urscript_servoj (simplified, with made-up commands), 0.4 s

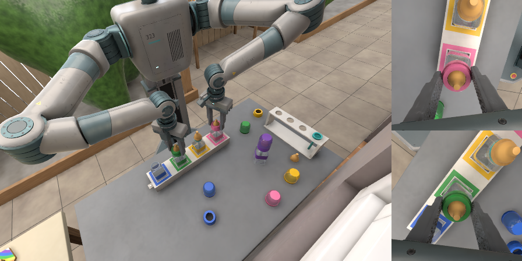R joints 88 41 -103 133 -101 81 -31, 430 -168 139, 0 0 -100, 83 56 0, 51. L joints 100 19 -116 129 83 -66 42, 415 52 140, 0 0 -100, -92 -39 0, 50. Torso joints 764. Base. Camera 863 -262 760, -59 27 -76, 52 85 -10
right: servoj([1.5376, 0.7221, -1.8007, 2.3210, -1.7624, 1.4064, -0.5427])
right: rq_move(154)
left: servoj([1.7505, 0.3359, -2.0304, 2.2463, 1.4498, -1.1523, 0.7277])
left: rq_move(155)
set_torso([0.764])
set_base([0.000, 0.000, 0.0000])

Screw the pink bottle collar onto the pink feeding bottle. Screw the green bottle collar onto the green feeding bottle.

right: servoj([1.4783, 0.7338, -1.7356, 2.3161, -1.7742, 1.4502, 0.4803])
right: rq_move(164)
left: servoj([1.7844, 0.3154, -2.0806, 2.2413, 1.4560, -1.0977, -0.3278])
left: rq_move(164)
set_torso([0.763])
set_base([0.000, 0.000, -0.0001])
